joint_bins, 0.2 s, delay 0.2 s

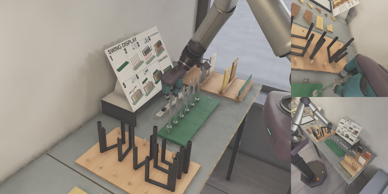R joints 20 44 -22 105 76 56 -135, 479 -167 183, 3 3 -100, 75 66 4, 0, tips 15 37 124, 16 56 125, 7 45 63, -10 43 56, -22 41 51. Torso joints 830. Base. Camera 393 773 773, 17 -83 -53, -98 -21 1

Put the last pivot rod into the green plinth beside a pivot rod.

129 130 129 128 129 127 126 0 128 128 128 128 128 128 128 128 128 128 128 128 128 128 128 128 128 128 128
